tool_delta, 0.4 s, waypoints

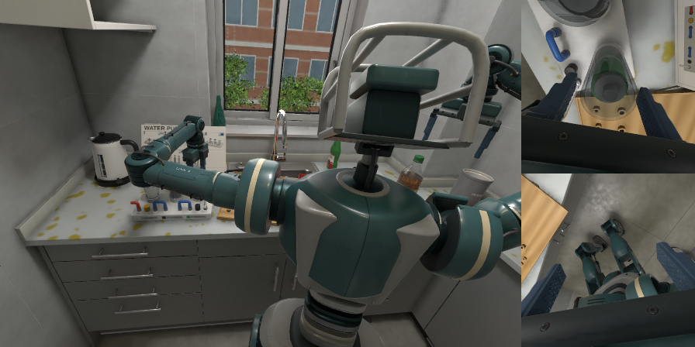R 522 227 603, 0 100 0, 74 0 -67, 110. L -226 520 879, 0 100 0, 36 0 93, 72. Base. Camera 686, 3 50 87, 100 -7 0

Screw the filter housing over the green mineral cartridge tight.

R500500500 L500500500500500500475 B500500500
